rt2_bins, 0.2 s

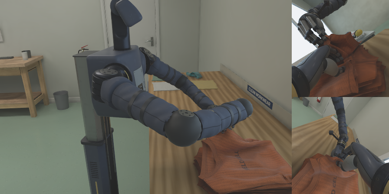R 474 4 998, -6 27 -96, -19 94 27, 0, tips 16 37 124, 21 52 125, 4 52 125, -12 47 122, -28 49 109. L 473 24 888, 14 -57 -81, -19 78 -59, 23, tips 15 -28 124, 21 -66 125, 4 -66 125, -12 -66 122, -28 -68 109. Base. Camera 405 -955 1490, -25 91 -34, 97 25 -4

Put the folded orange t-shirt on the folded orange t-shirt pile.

0 128 128 128 128 128 128 255 128 128 128 128 128 128 128 128 128 128 128 128 128 128 128 128 127 129 128 128 128 164 128 131 128 128 126 128 128 126 128 128 126 128 128 126 128 128 128 128
